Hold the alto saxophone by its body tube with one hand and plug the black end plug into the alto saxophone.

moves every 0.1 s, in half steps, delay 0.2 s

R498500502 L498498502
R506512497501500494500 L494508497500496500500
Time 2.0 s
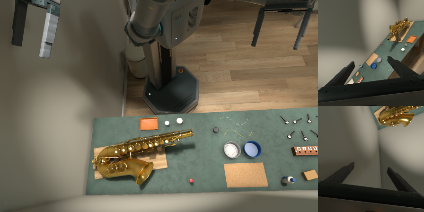C568 R396602340465552422587486452128e497566360 L597644366478556420424541550128e662667450

R522532489502500486496 L489524488502492502494
R541560479504498474500 L481546475504484503500
R559584470505496464500 L475568462503476505496
R570600463506496458500 L470582454505472505500
R574606460508496457495 L466588453505468505495
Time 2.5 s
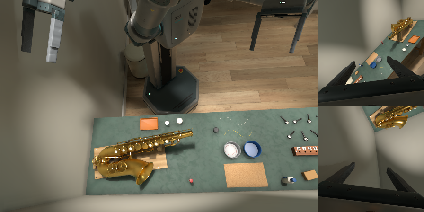C568 R401608338470556423585479452124e498567358 L596649363482556419420540546118e661669448

R576606458510496455500 L466590453505466505500
R576604458510496455500 L468590453503466505495
R578604458510496455500 L466590453503466505500e459530434
R578602458512494455495 L466590453503464505494e468500441
R578600458514494456500 L466590455503462505500e472476442
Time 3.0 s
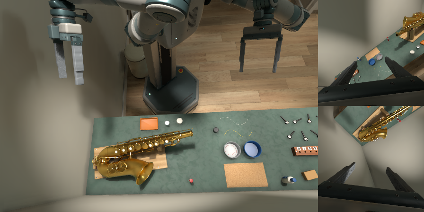C568 R415629329489566425577458452119e500572351 L590666353497559419411536529108e654677434

R579600456514496456500e500536456 L468588457503462505493e468470439
R579598456514496456500e501532462 L468588457501462506500e462468436
R581598457514496456495e498528467 L467590459499464508494e458464436
R581596457516496458500e496528469 L467592463497464508500e456462435
R581594457516498458500e495536461 L466592467495468509494e454464437
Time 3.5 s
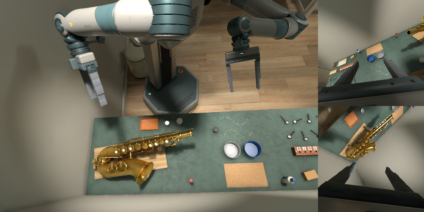C568 R432651319514572432562440449114e500579341 L583686343517561423405532504095e646674421

R580594459518498458500e488524468 L464594471490470511500e452468439
R582594461518500458495e482520471 L463596473488474511496e449472443
R584592463518500458500e480526467 L463596475488478513500e445474444
R585592467518502458497 L465596477488480513496e445478446
R585592469518504458500 L465598479488482513500e441482445
